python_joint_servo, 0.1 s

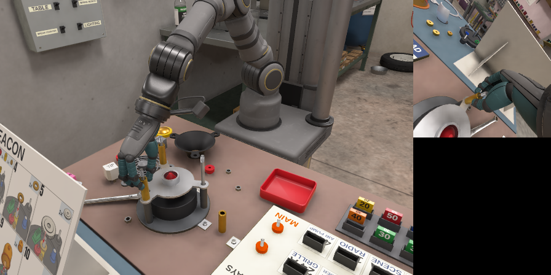R joints 22 26 38 88 -35 38 30, 595 69 116, 0 0 -100, 100 0 0, 11, tips 13 26 105, 20 50 105, 5 49 106. Torso joints 487. Base. Camera 852 441 470, -65 -55 -52, -64 77 -2
arm.servo_j([0.383, 0.457, 0.665, 1.536, -0.610, 0.657, 0.525])
arm.gripper.move(0.011)
arm.move_thumb(0.013, 0.026, 0.105)
arm.move_index(0.020, 0.050, 0.105)
arm.move_middle(0.005, 0.049, 0.106)
torso.move(0.487)
base.move(0.000, 0.000, 0.000)

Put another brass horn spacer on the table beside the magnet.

arm.gripper.move(0.000)
arm.move_thumb(0.012, 0.027, 0.105)
arm.move_index(0.020, 0.048, 0.105)
arm.move_middle(0.005, 0.047, 0.105)
